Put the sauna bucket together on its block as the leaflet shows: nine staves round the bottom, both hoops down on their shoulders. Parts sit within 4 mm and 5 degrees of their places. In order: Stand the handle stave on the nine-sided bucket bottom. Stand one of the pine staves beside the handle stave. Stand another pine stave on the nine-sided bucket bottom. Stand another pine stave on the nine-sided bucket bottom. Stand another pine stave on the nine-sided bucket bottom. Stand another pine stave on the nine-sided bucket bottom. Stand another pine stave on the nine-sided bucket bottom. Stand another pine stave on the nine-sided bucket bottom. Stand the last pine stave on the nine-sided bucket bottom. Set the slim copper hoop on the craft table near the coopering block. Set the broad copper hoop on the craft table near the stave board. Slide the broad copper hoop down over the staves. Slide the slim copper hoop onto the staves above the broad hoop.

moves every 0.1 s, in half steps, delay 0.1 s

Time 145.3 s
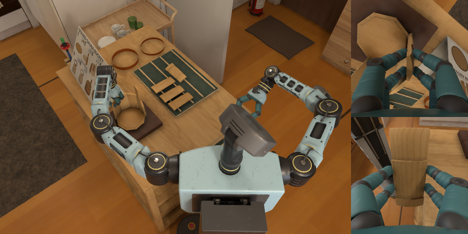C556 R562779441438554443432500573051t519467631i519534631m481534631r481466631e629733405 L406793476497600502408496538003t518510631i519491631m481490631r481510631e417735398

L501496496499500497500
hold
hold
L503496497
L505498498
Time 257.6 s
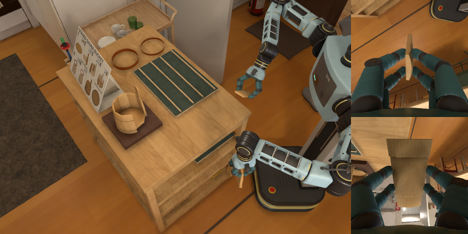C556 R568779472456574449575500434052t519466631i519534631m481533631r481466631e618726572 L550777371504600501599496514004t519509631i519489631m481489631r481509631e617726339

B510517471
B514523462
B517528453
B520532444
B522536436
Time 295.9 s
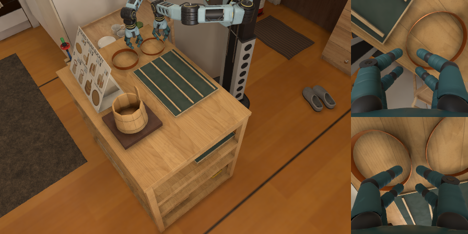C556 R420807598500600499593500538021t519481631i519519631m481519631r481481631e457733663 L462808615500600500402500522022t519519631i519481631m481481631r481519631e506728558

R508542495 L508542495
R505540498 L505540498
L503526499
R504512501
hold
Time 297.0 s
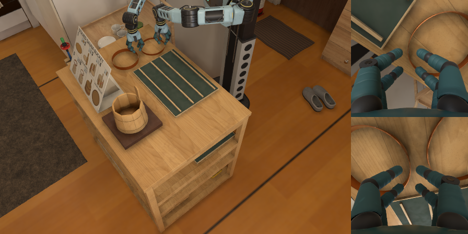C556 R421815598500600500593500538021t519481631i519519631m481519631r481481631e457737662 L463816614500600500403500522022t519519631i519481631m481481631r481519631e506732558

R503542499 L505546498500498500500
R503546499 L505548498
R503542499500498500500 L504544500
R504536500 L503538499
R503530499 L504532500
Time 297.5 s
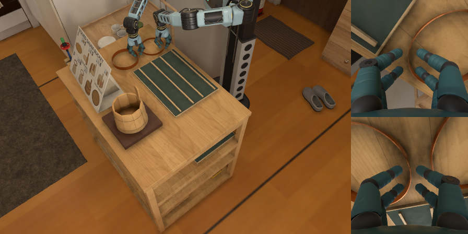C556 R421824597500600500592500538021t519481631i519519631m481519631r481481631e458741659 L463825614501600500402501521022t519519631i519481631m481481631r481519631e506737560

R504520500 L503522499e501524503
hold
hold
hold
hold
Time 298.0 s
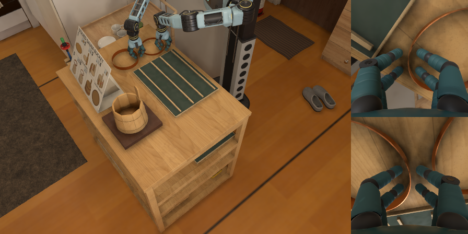C556 R421827597500600500592500539021t519481631i519519631m481519631r481481631e459743658 L463828614501600500402501521022t519519631i519481631m481481631r481519631e506740561

Rt500505500i500495500m500496500r500504500 Lt500495500i500505500m500505500r500496500
hold
Rt500505500i500495500m500496500r500505500 Lm500505500r500496500
Rt500505500i500495500m500496500r500505500 Lt500495500i500506500m500505500r500496500
Rt500505500i500495500m500496500r500504500 Lt500495500i500506500m500505500r500496500
Rt500505500i500495500m500496500r500505500 Lm500505500r500496500
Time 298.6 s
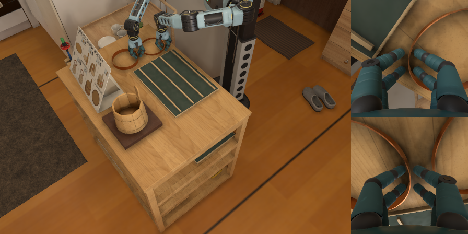C556 R421827597500600500592500539010t519487631i519513631m481514631r481486631e459744658 L463828614501600500402501521013t519514631i519485631m481486631r481515631e506740560

Rt500505500i500495500m500496500r500505500 Lt500495500i500506500m500505500r500496500
Rt500505500i500495500m500496500 Lt500495500i500506499m500505500r500496500
Rt500504500i500495500m500496500r500505500 Lt500495500i500506499m500505500r500496500
Rt500500499i500500499m500496500r500505500 Lt500501500i500506500m500505500r500496501
Rt500499499i500500499m500496500r500501500 Li500503500m500501500r500496500
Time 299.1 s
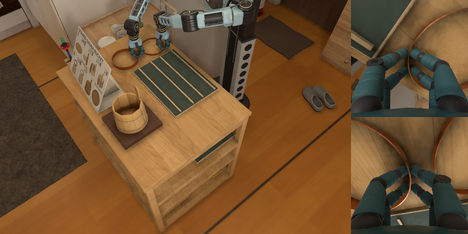C556 R421827597500600500592500539000t519493632i519508632m481509631r481492631e459744658 L463828614501600500402501521000t519507631i519491631m481491631r481509631e506740561

Rt500507497i500490496m500494497r500507496 Lt500494497i500507497m500508496r500494497
Rt500517492i500475487m500480488r500522487 Lt500483492i500521488m500522487r500479488
Rt500525486i500465476m500468477r500534476 Lt500476486i500533476m500534476r500468477
Rt500526483i500462471m500466473r500536472 Lt500475484i500535472m500536472r500465473
Rt500525484m500466474r500535473
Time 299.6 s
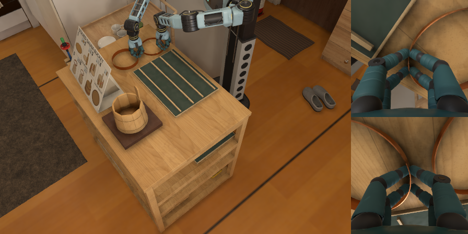C556 R421827597500600500592500538000t518495630i519506631m481506630r481495630e459744658 L463828614501600500402501521000t518505630i519494630m481494630r481506630e506740560

Li500535473
Lm500535473
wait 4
L507484498502500511500
L516468498505500521500
L536452495506500524500
L554446487507500522500
L565444471505494515500
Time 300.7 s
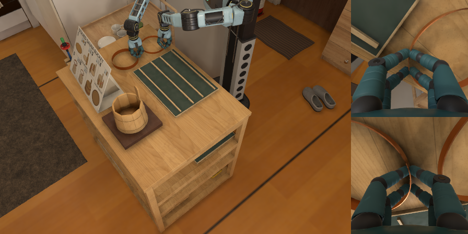C556 R421827597500600500592500538000t518495630i519506631m481506630r481495630e459743658 L466824614491600502403491521000t518505630i519494630m481494630r481506630e506735556

R503494499 L564444450503486510500
R503482499497500507500 L563442426500474504500
R504468500494500517500 L561440403499466502500
R506448502489500528500 L560442390500462500500
R511436504486500535500 L557448380500460500500
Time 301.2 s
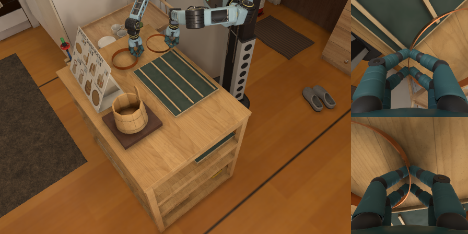C556 R421824597495600498592505538000t518495630i519506631m481506630r481495630e458742660 L477813602484599501402484508000t518505630i519494630m481494630r481506630e511721542

R529428509487500534500 L553458375501458498500
R547426512488500525500 L546470370499456497500e575468405
R573430517492498516500 L539484365499456497500e579478413
R592436523497496507500 L534494363498458499500e583486418
R610452527 L528502367498460499500e583500423
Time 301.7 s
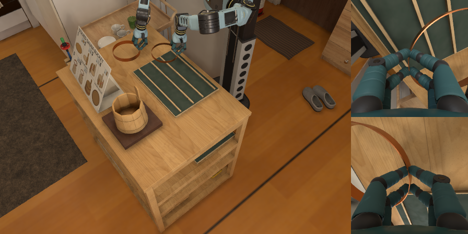C556 R428811599477597490589525538000t518495630i519506631m481506630r481495630e456730673 L487806577485599498403484480000t518505630i519494630m481494630r481506630e526713522

R617466530500496500500 L524506376498462499500e582522427
R616482532500496500500e506476530 L520506398498470499500e570530441
R607494528500496500500 L516506425498478499500e557532453
R586502522 L511504455498486499500e534524472
R564504518501498498500 Le516516487
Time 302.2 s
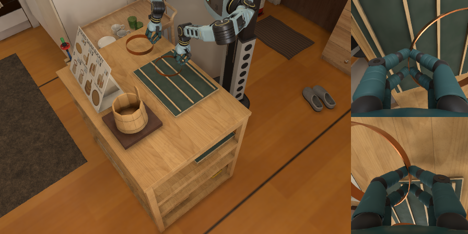C556 R449805605476596488588527540000t518495631i519506631m481506630r481495630e458724682 L491807556486599495410485460000t518505630i519494630m481494630r481506630e541716508

R538504513
hold
R507500503 L500498500
hold
hold
hold
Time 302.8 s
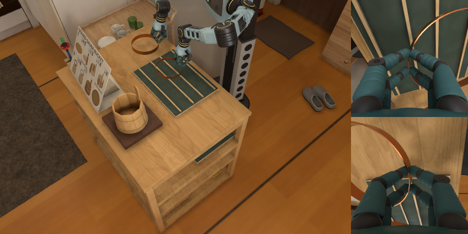C556 R455806607477597489588526541000t518495631i519506631m481505630r481495630e458724683 L491807554486599494411485458000t518505630i519494630m481494630r481506630e544718507

hold
hold
R501498503
L501498503
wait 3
Lt501476484m499535473r499467474
B498503498
Rt501524484i499464472m499467474r499535472 B495508495
B491515492
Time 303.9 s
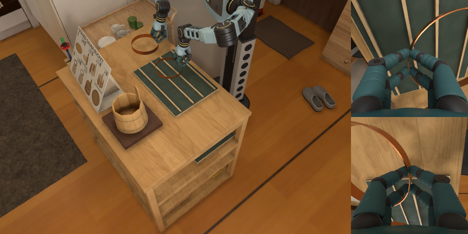C556 R455806607477597489588525540000t518495631i519506631m481505630r481495630e458724683 L491807554486599494410485458000t518505630i519494630m481494630r481506630e544718507

B488522488
B484528485
B481533482
R503498499 B478538479
B475544475
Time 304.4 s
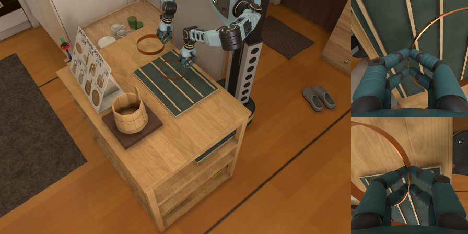C556 R466806604477597490590525536000t518495631i519506631m481505630r481494630e472723679 L499807550486599494409485462000t518505630i519494630m481494630r481506630e550718499

B472549473
B470553471
R506496496501500503500 B469556469
R503498497 B467559467
B466561466
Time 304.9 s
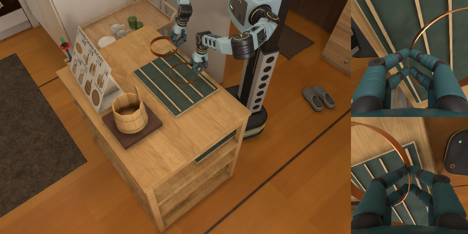C556 R488806596476597492593526527000t518495631i519506631m481505630r481494630e502724671 L516807539485599496405485472000t518505630i519494630m481494630r481506630e561718484

B465563465
B464565464
B463566464
B464565464
B465564465
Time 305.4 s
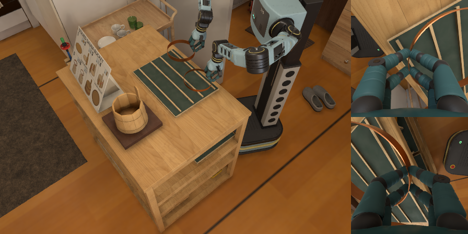C556 R515807583475597496595526515000t518495631i519506631m481505630r481494630e538724655 L535807522485599498402485484000t518505630i519494630m481494630r481506630e572718462

B465563466
B466561467
Rt501524485i499464473m499467475r499535472 B468558468
B469554469
B471551471
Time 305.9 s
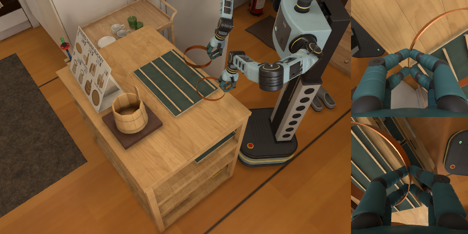C556 R539806566474597499597526503000t518495631i519506631m481505630r481494630e571724635 L552807504485599500401485497000t518505630i519494630m481494630r481506630e581718439

B474547474
B476542477
B479536480
B482530483
B486525486
